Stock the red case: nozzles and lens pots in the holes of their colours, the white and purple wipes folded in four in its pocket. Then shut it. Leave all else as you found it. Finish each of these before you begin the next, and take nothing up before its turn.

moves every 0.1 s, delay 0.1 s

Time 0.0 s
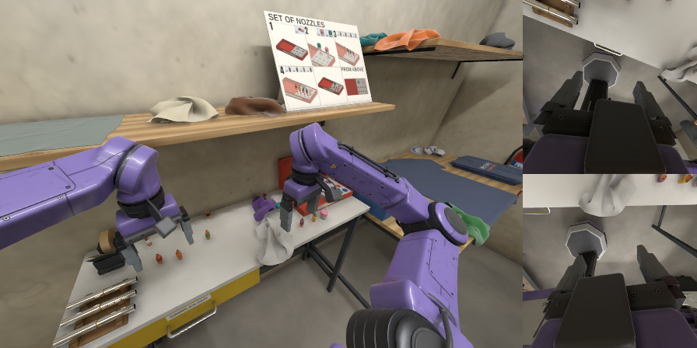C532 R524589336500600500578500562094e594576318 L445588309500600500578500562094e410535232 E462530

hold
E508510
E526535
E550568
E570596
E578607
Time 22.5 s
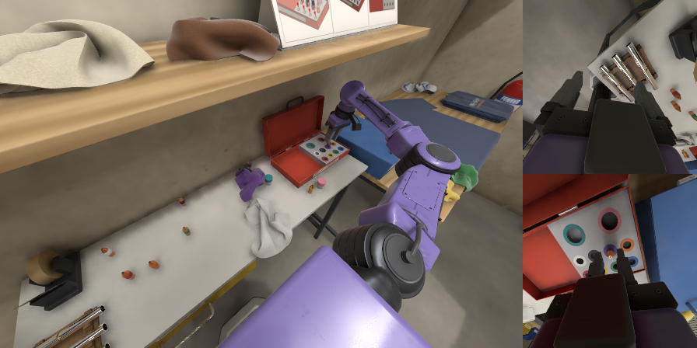C549 R574619409494599511588500548026e595573321 L382610221500600500520500598094e395585143 E462548

R500488500
hold
hold
hold
R491498491500499500503
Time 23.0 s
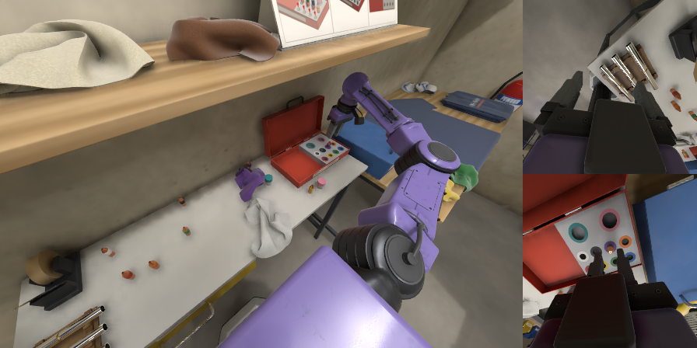C549 R574615409495599511588499548026e594572322 L382610221500600500520500598094e395585143 E462548

R481495482501498501510
R468491471501496501500
R460489463502494501504
R454489459501493501500
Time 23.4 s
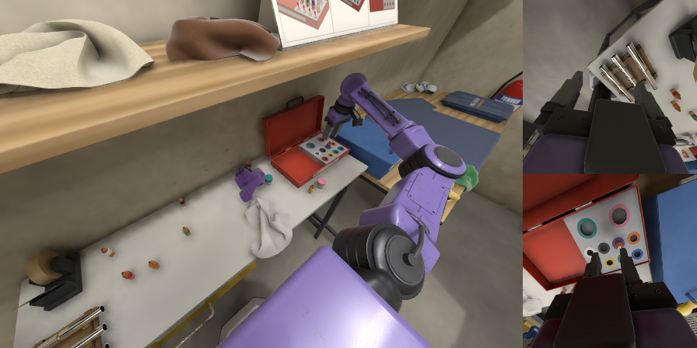C549 R569613404494599512587499550036e597574319 L382610221500600500520500598094e395585143 E462548

R452491457501493502500
R450494459500494502500
R449496459501494502500
R448498460501494502500
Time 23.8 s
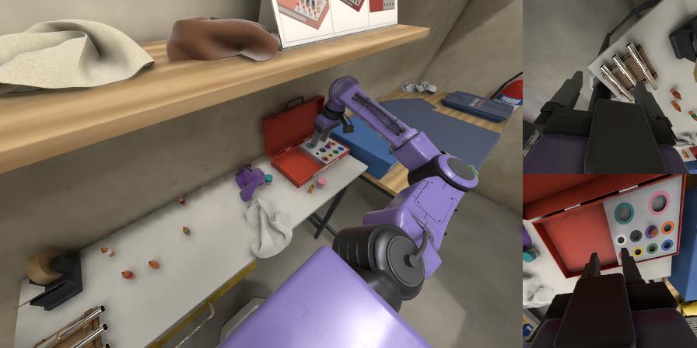C549 R552610389491599514583499556040e601577314 L382610221500600500520500598094e395585143 E462548

R448500460500493502500
R447500460500493502500
R447500460500493502500
R448500460501494502500
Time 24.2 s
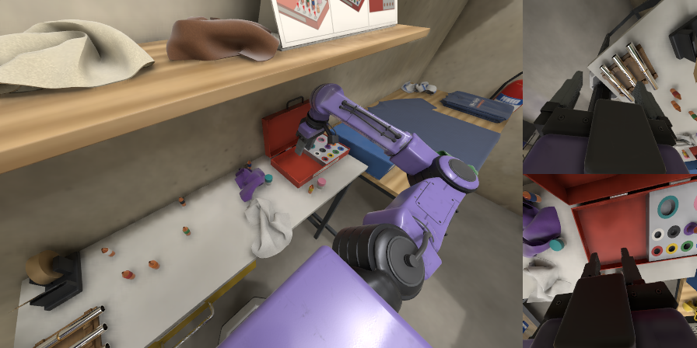C549 R534609375489598514578500563040e601577314 L382610221500600500520500598094e395585143 E462548

R448500460501494502500
R448500460501494502500
R447500461500493502500
R447500461500493502500
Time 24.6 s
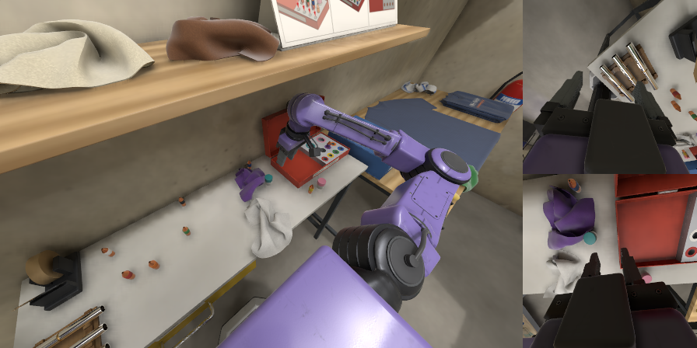C549 R516609361486598515573500568040e598574318 L382610221500600500520500598094e395585143 E462548

R447500461500493502500
R448500460501494502500
R448500460501494502500e463484526
R448500460501494502500
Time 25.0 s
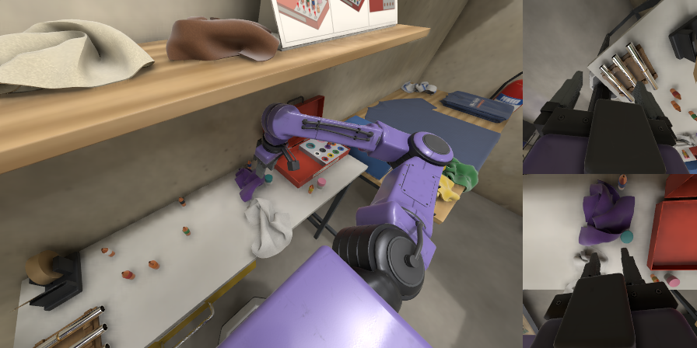C549 R498609347483597515568501574040e589568326 L382610221500600500520500598094e395585143 E462548

R447500460501493502500
R447500460501493502500
R447500460501493502500
R448500460501493502500e443483516
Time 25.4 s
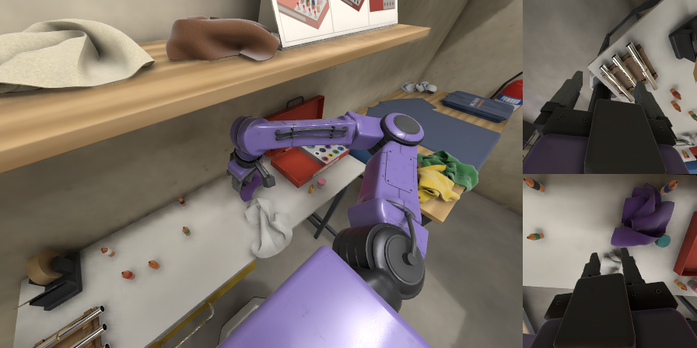C549 R479609333481597515562500579040e573561335 L382610221500600500520500598094e395585143 E462548

R448500460501493502500e441484512
R447500460501493502500e438487508
R446501462501494502500e437487503
R445502464501494502500e437491499
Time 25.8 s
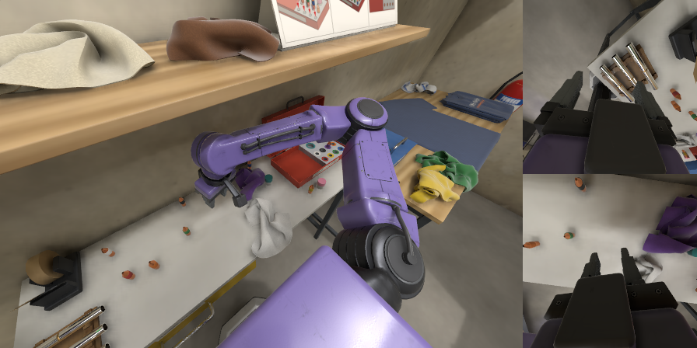C549 R461609319478596515555500583040e552555339 L382610221500600500520500598094e395585143 E462548

R443503467501494503500e437494494
R442505470500494503500e440498491
R440506473500494503500e440502487
R439507476500494502500e442507484
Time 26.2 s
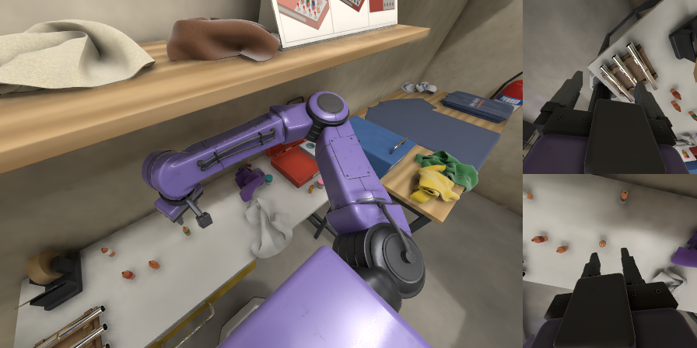C549 R442610307475596515549500587040e529552338 L382610221500600500520500598094e395585143 E462548

R438509478501494502500e442511480
R438510481501494503500e447513478
R438510482501494503500e448515474
R438510482501494503500e451516471
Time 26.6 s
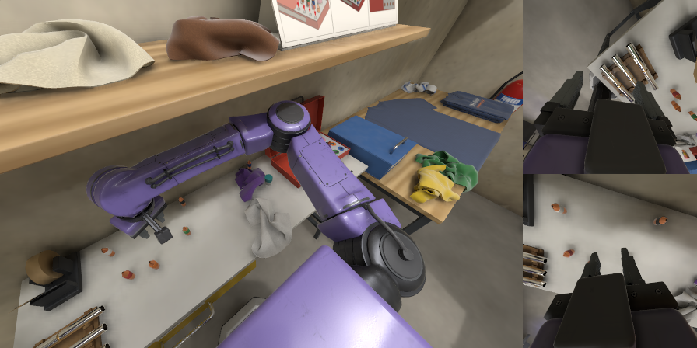C549 R420613299473595513543499590040e509555331 L382610221500600500520500598094e395585143 E462548

R438509482501495503500e453518467
R441509483501495503500e458517465
R447509485500495503500e463517465
R459507488500496502500e471514469
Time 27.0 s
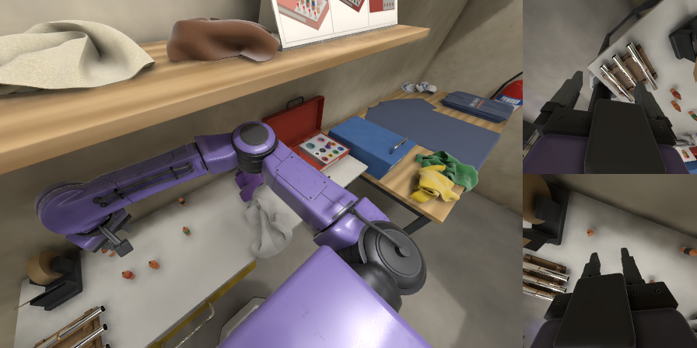C549 R399617292470595512537500593040e492561319 L382610221500600500520500598094e395585143 E462548

R470505492e481510476
R484502496e489506486
R493501499501499502500
R498500500
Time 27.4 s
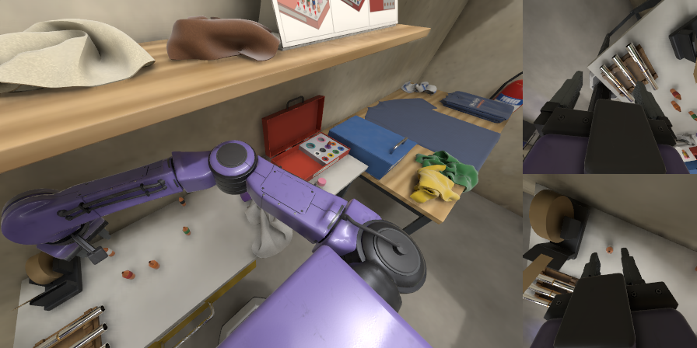C549 R387619289469594511534500594040e483565309 L382610221500600500520500598094e395585143 E462548

hold
R500499500500500500500
hold
hold
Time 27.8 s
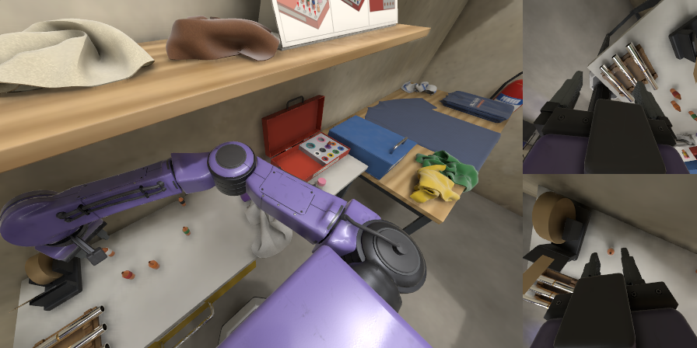C549 R386619289468594512533500594040e483565309 L382610221500600500520500598094e395585143 E462548

R500500500
hold
R500501500500500500497
R499505500
R498511501500500500496
R497519501
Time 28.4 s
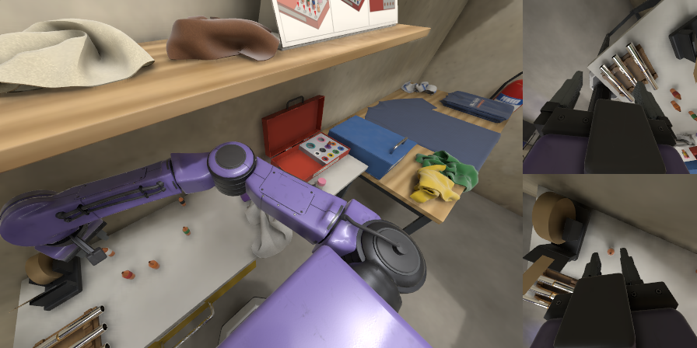C549 R386619289468594512533500594037e483565309 L382610221500600500520500598094e395585143 E462548

R496524502
R497525501
R499523501500500500497e499515500
R500518500500500500507e501512501
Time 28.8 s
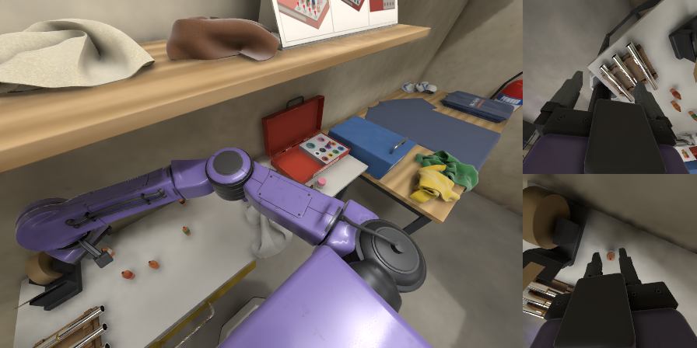C549 R385627289468594511533500594033e482568308 L382610221500600500520500598094e395585143 E462548

R500513500
R500507500
hold
hold
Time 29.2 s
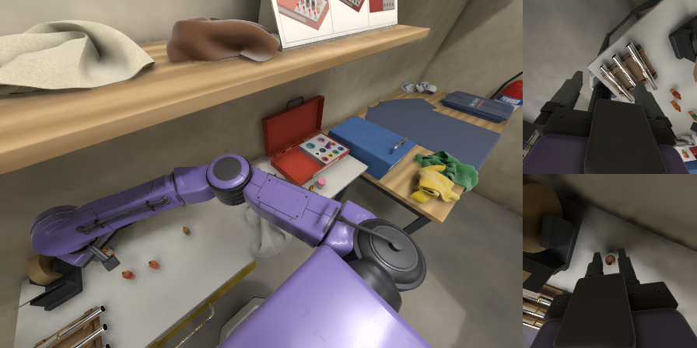C549 R385633289468594511533500594030e482572308 L382610221500600500520500598094e395585143 E462548

hold
R500500501500500501470
hold
hold
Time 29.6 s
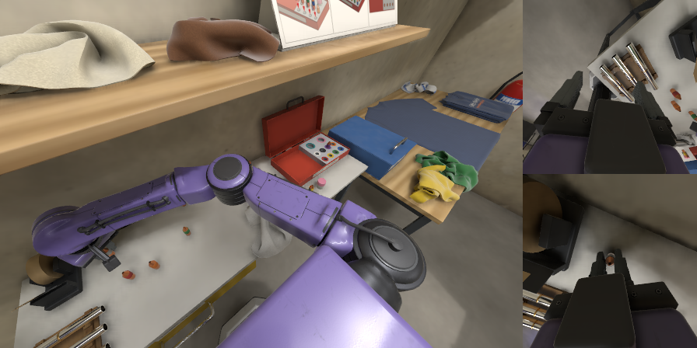C549 R385633289468594511533500594016e482572308 L382610221500600500520500598094e395585143 E462548

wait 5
R502488498
R504474496
R509456496e505477506
R516448498e511473511
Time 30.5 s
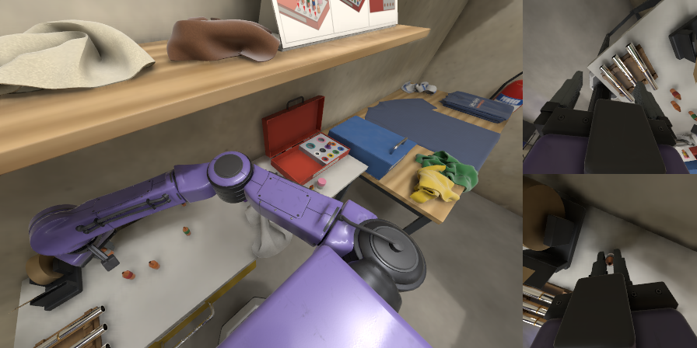C549 R385629289467594511533500594016e483570309 L382610221500600500520500598094e395585143 E462548

R530455507499502499500e522474523
R544469517499504499500e534476534
R555484526500505499500e542482540
R559493529500505499500e548486540
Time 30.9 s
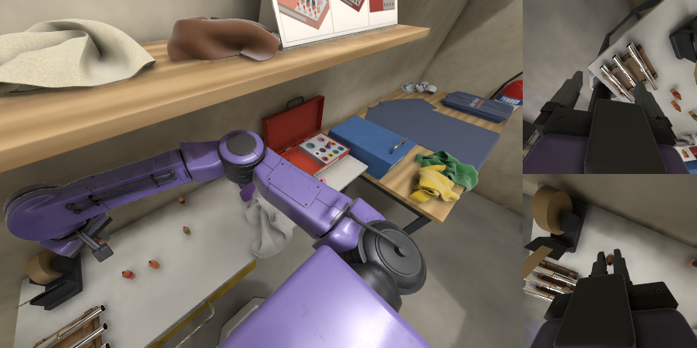C549 R394613291467594512535500594016e490560317 L382610221500600500520500598094e395585144 E462548

R560497530500506499500e551491537
R559498530499506499500e553492532
R559498531500506499500e555493528
R560498531500506498500e557495524
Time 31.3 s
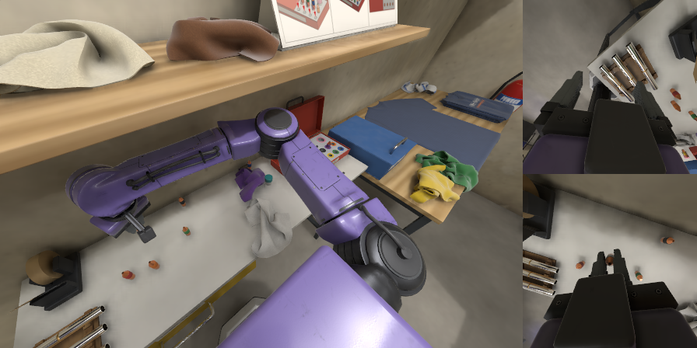C549 R414611301468594514541501591016e507556330 L382610221500600500520500598094e395585143 E462548

R560499531500506498500e559497520
R560499531500506498500e561500516
R559499532500506499500e563503512
R558498533500506499500e563504507
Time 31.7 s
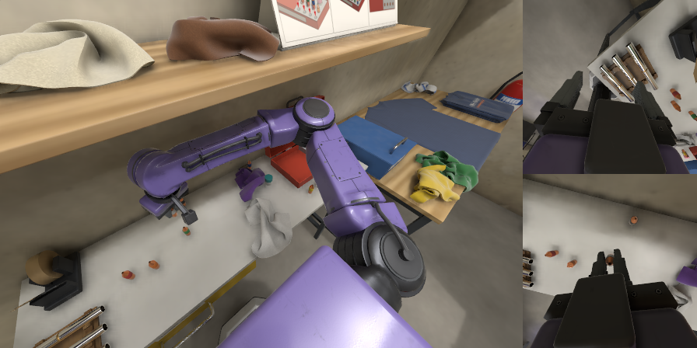C549 R435610312469594516547500588016e528555338 L382610221500600500520500598094e395585143 E462548

R558499534500506499500e564509503
R557500536500507499500
R556501537500508499500
R555501538500508499500
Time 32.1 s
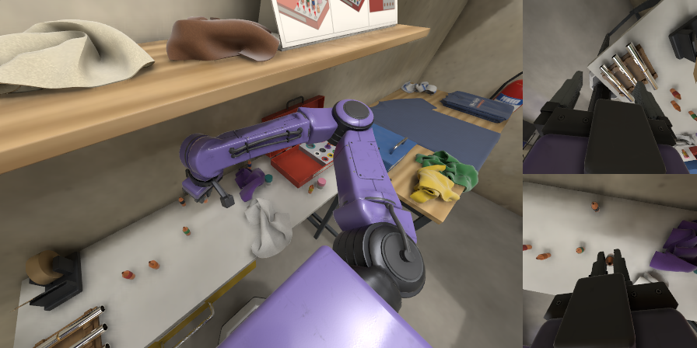C549 R455610324470594519554500584016e552558340 L382610221500600500520500598094e395585143 E462548

R555501538500508499500
R555501539500507499500e557518480
R555500539500508499500e554520477
R555501539499508499500e550520474
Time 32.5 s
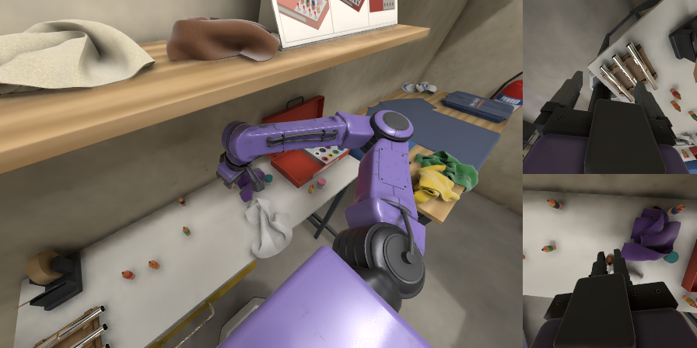C549 R475610338472594521561500579016e573563335 L382610221500600500520500598094e395585143 E462548

R556500539500508499500e544519472
R555501539500508499500
R556501539500508499500
R555501539500508499500
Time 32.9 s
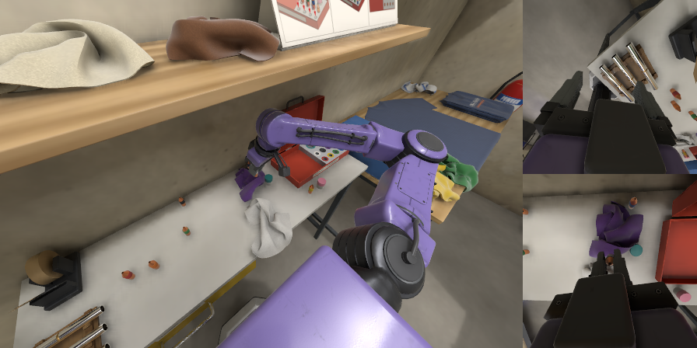C549 R494610352474594523568500573016e590570326 L382610221500600500520500598094e395585143 E462548

R555500538500507499500
R555500538500508499500
R556500538500508499500
R556501539500508499500
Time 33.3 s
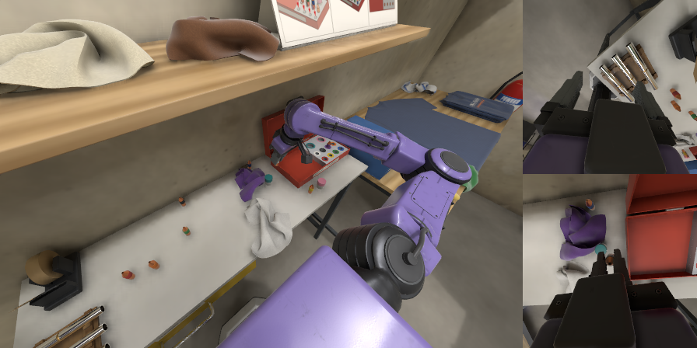C549 R513610365477594525575501566016e600575316 L382610221500600500520500598094e395585143 E462548

R555501539501507500500
R555501539501507500500
R555500538501508500500
R555500538500508499500
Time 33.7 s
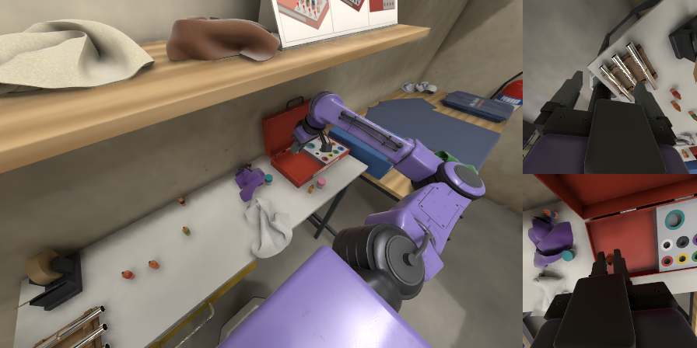C549 R532610379479594527580501560016e604579310 L382610221500600500520500598094e395585143 E462548

R554500538500508499500
R552504537500508499500
R542516529
R529529520501504499500
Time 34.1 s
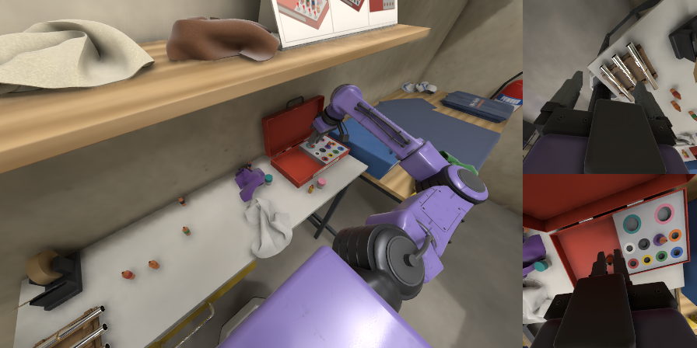C549 R551610393482594529586501552016e605580309 L382610221500600500520500598094e395585143 E462548

R515533510
R506528504
R501516500
hold
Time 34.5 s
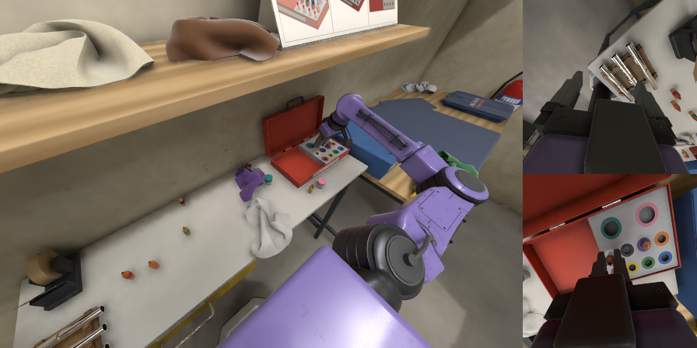C549 R559620398484594530587500549016e605580308 L382610221500600500520500598094e395585143 E462548

hold
hold
R500500500
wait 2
R500501500
R500502499500501501500e501497499
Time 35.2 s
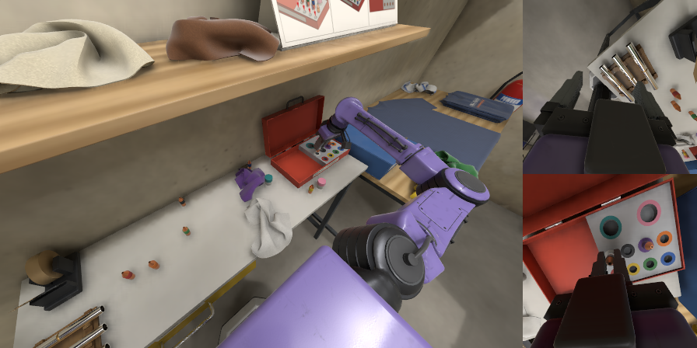C549 R559622398484594530587499549016e605581307 L382610221500600500520500598094e395585143 E462548

R500504499
R500505498
R500506498
R500507499
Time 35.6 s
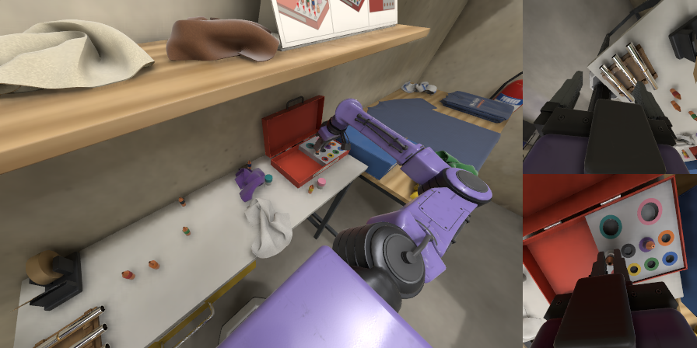C549 R559623398483594530588500548016e606580307 L382610221500600500520500598094e395585143 E462548

R500507500
R500506500
R500506500
R500499500
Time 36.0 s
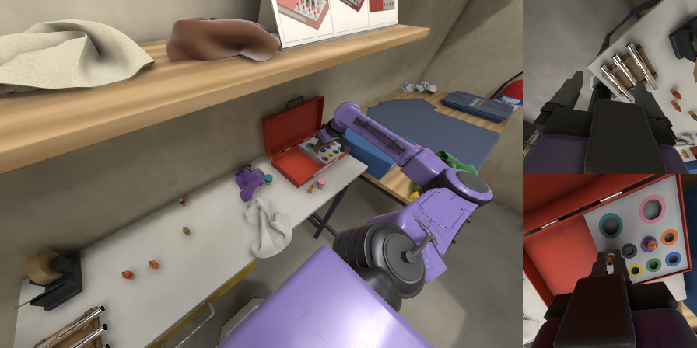C549 R559626398483594530588500548016e606580306 L382610221500600500520500598094e395585143 E462548

R500496500
hold
hold
hold
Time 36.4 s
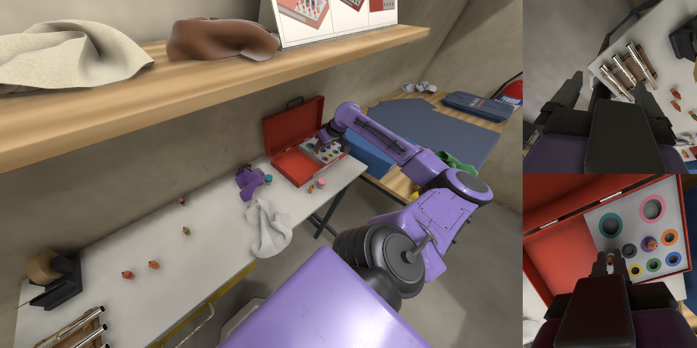C549 R559625398483594530588500548016e606580306 L382610221500600500520500598094e395585143 E462548

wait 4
R500500500
R500501500
R500503500
R500505500
R500506500
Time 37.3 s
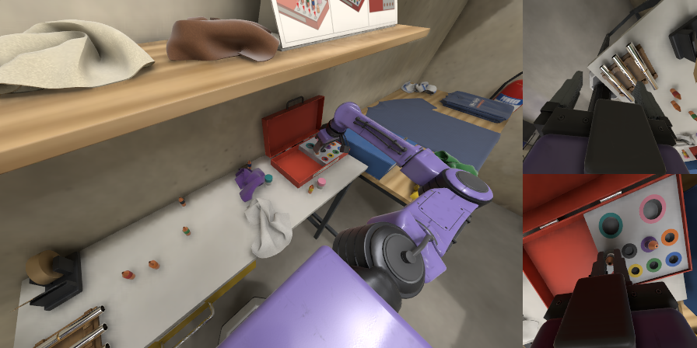C549 R559626398483594530588500548016e606580306 L382610221500600500520500598094e395585143 E462548

R500506500
R500506500
R500505500
R500503500
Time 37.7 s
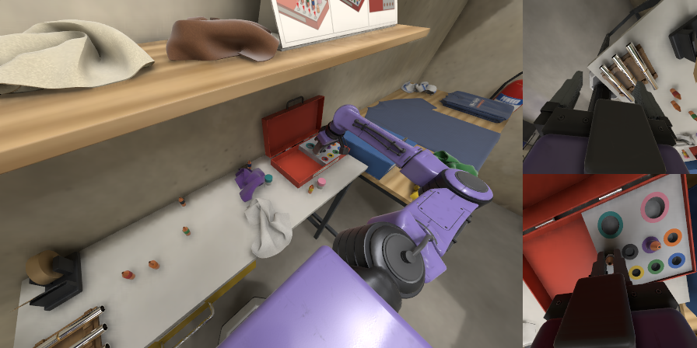C549 R559628398483594530588500548016e606580306 L382610221500600500520500598094e395585143 E462548

R500502500
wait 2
R500501500
R500500500500500500514
R500500500500500500510
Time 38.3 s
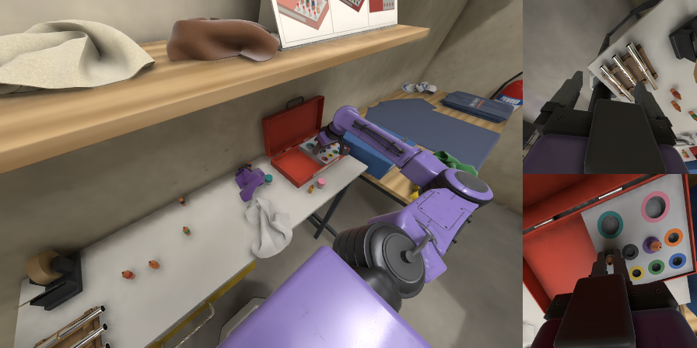C549 R559629398483594530588500548016e606580306 L382610221500600500520500598094e395585143 E462548

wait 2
R500499500
R500496500
R500491500
R500484500
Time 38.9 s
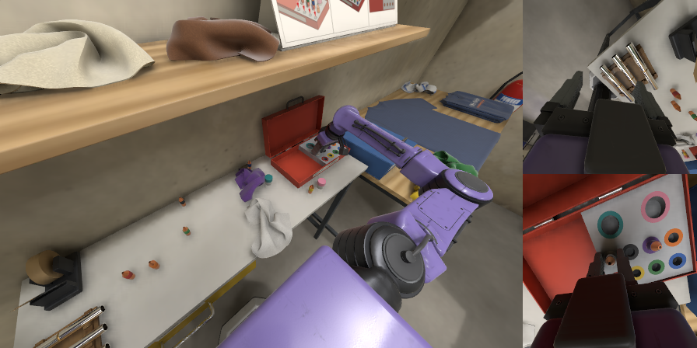C549 R559628398483594530588500548026e606580306 L382610221500600500520500598094e395585143 E462548

R500477500
R500470500
R500467500
R500476500
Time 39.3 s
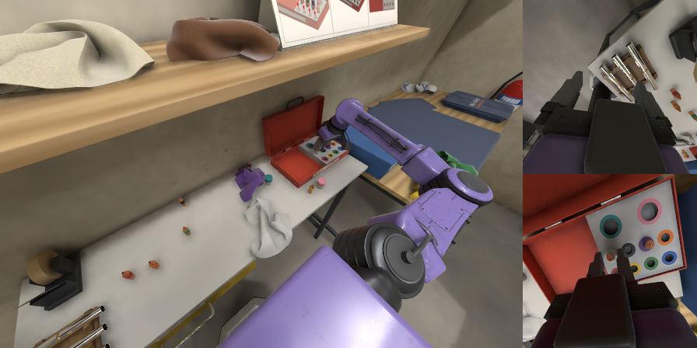C549 R559621398483594531588500548026e606580307 L382610221500600500520500598094e395585143 E462548

R500488500
R500497500500500500500
hold
hold
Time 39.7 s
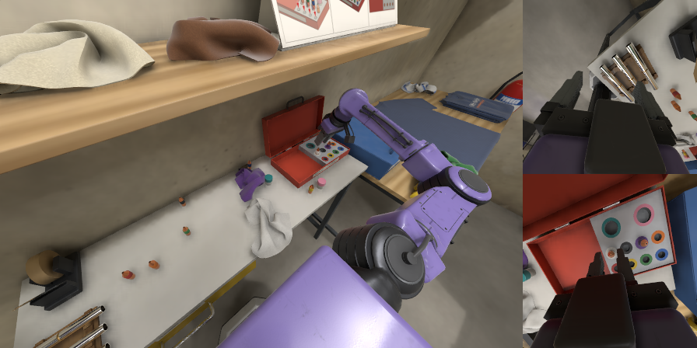C549 R559615398483594530588500548026e606579307 L382610221500600500520500598094e395585143 E462548

R490498495500499500503
R478495489499497500509
R463492481499495500500
R453490476499494499505
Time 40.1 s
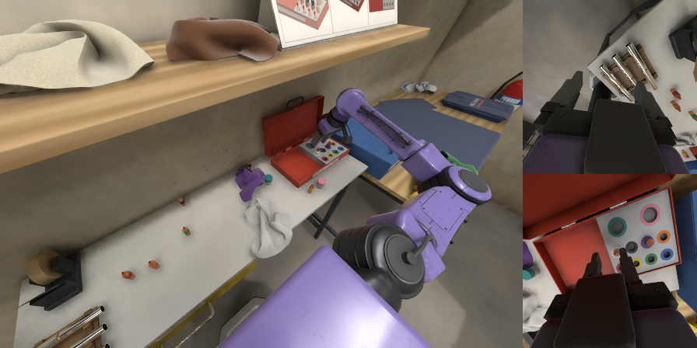C549 R555614395483594530587500550035e605579308 L382610221500600500520500598094e395585143 E462548

R448490472499493499500
R446492471499493499500
R447495471499494500500
R446497471499495500500
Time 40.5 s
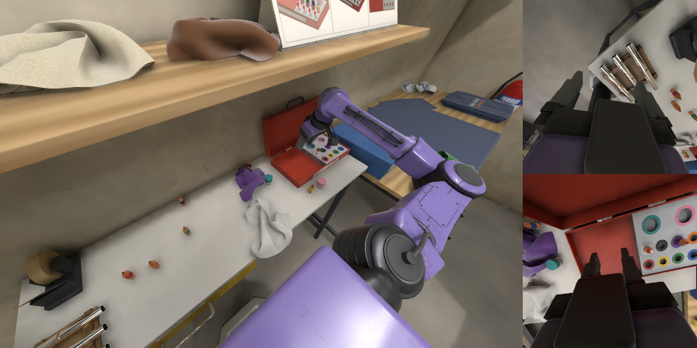C549 R537610386482594528583500556040e604578311 L382610221500600500520500598094e395585143 E462548

R446498470499496500500
R446499470499496500500
R447500470499496500500
R447501470499496500500
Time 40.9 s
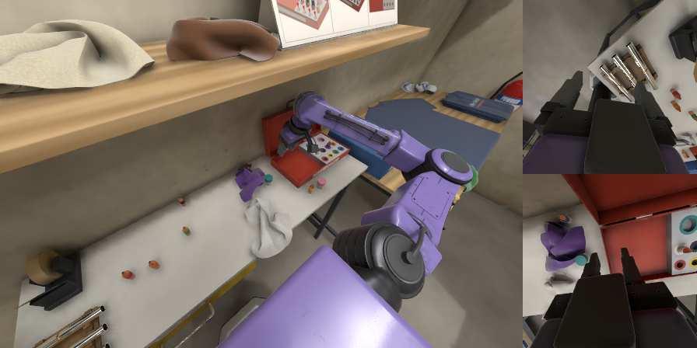C549 R517610375481595526580500560040e599575317 L382610221500600500520500598094e395585143 E462548

R447501470499496500500
R446501470500496500500
R446500470500496500500
R447500470500496501500
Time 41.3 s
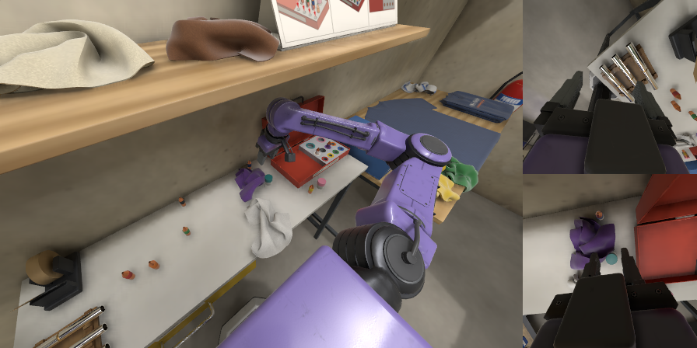C549 R498610364480595525577499564040e590570325 L382610221500600500520500598094e395585143 E462548

R447500470499496501500
R447500470499496501500e459486522
R446500470500496500500e454489522
R446501471500496500500e451489519
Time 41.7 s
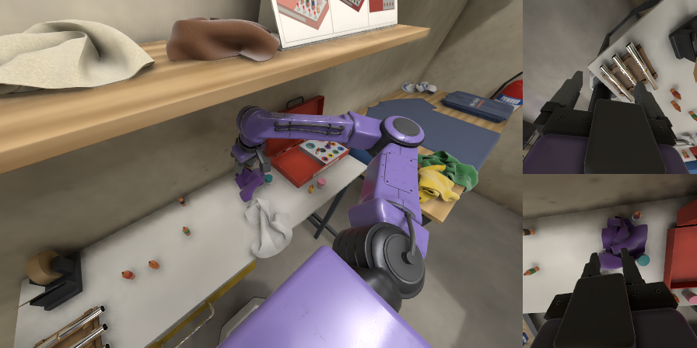C549 R479610353479595523574500567040e577564334 L382610221500600500520500598094e395585143 E462548

R446501471500496500500e449486515
R446501472500496501500e448486511
R446502473500496501500e446490508
R445505476500496501500e443493505
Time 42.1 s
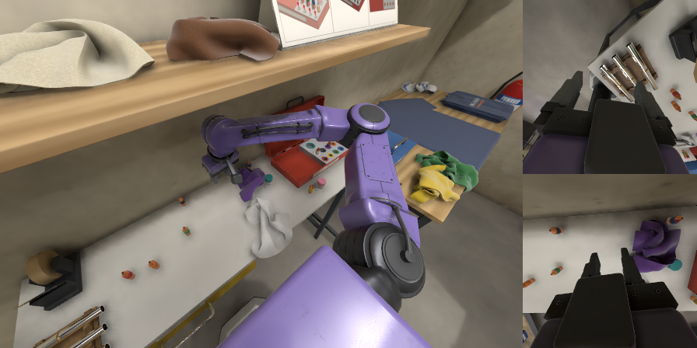C549 R460611342478595522571500571040e558559339 L382610221500600500520500598094e395585143 E462548

R444509480e443497502
R443512483500497501500e443501499
R446514486500497501500e447505496
R452513490e453507494
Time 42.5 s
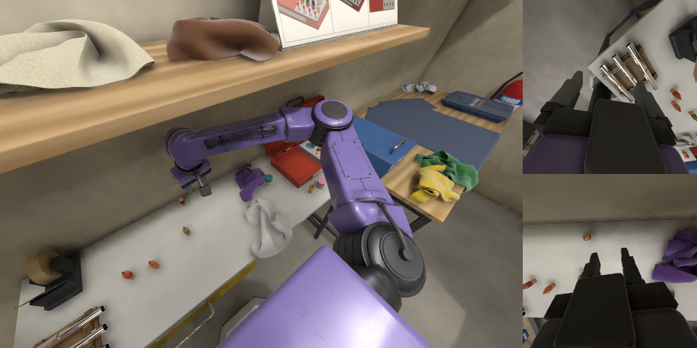C549 R441615335478595521568500573040e538558340 L382610221500600500520500598094e395585143 E462548

R462511493500498501500e464507494
R473507496e475506495
R485504498
hold
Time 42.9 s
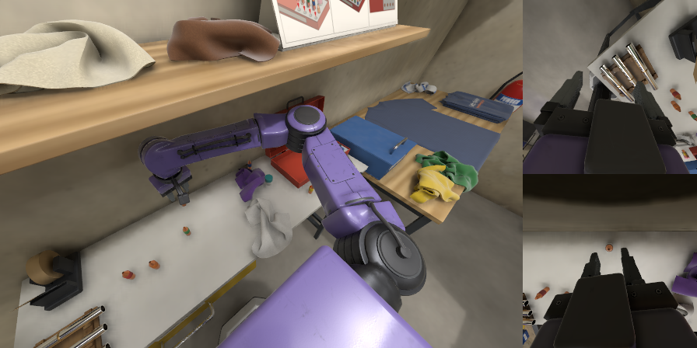C549 R428618332477595520566500575040e523560338 L382610221500600500520500598094e395585143 E462548

hold
hold
hold
hold
R499505502500500500503
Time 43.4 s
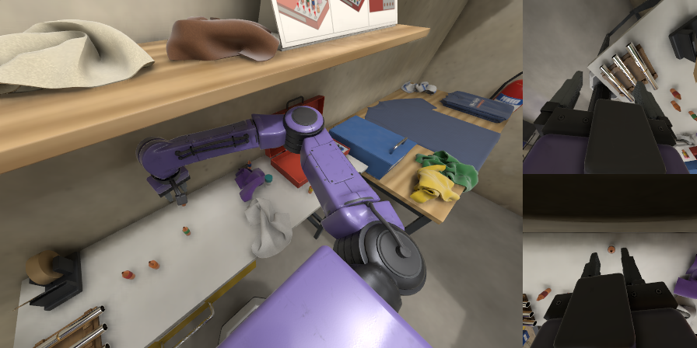C549 R427618332477595520566500575040e522560338 L382610221500600500520500598094e395585143 E462548

R498511503500500500493
R498520505
R497524506500500500490
R498526505
